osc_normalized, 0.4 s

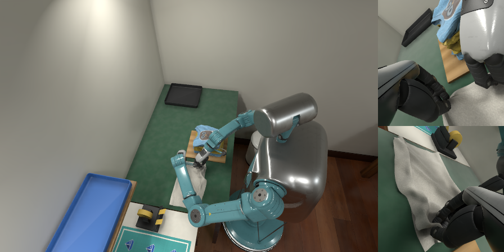R 424 3 26, 0 1 -100, 63 78 1, 1, tips 16 41 123, 21 57 125, 4 57 124. L 532 40 46, 0 1 -100, -45 89 1, 0, tips 16 -42 122, 20 -56 124, 4 -56 124. Base. Camera 198 575 1195, 28 -55 -78, -92 -40 -5

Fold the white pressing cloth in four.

[0.014, 0.008, 0.004, -0.019, 0.008, 0.013, 0.59, -0.001, -0.046, 0.003, 0.001, 0.035, 0.001, 0.000, 0.026, 0.000, 0.000, 0.000, 0.000, 0.000, 0.000, 0.000, 1.00, 0.000, 0.000, 0.000, 0.000, 0.000, 0.000, 0.000, 0.000, 0.000, 0.000, 0.000, 0.000]
